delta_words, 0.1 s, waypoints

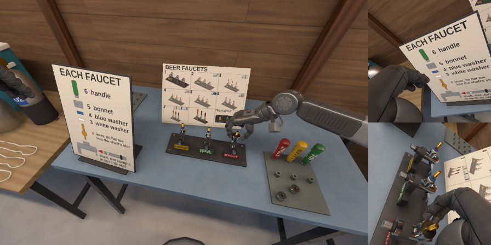R 213 493 409, 1 100 -1, -89 1 45, 30, tips 16 25 124, 24 70 125, 6 69 125, -9 40 60, -21 40 55. L -323 196 221, 0 100 0, 16 0 -99, 96, tips 15 12 123, 21 -106 124, 4 -106 125, -13 -107 122, -28 -104 102. Base. Head -9 45. Camera 619, 0 71 70, 100 0 0

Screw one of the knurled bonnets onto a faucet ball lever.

R up 1 away 1 ccw 48 close 1t499500500i500500500m500501501r500500505l500500504 L left 1 near 1 tipaway 0 B499500500 E497500
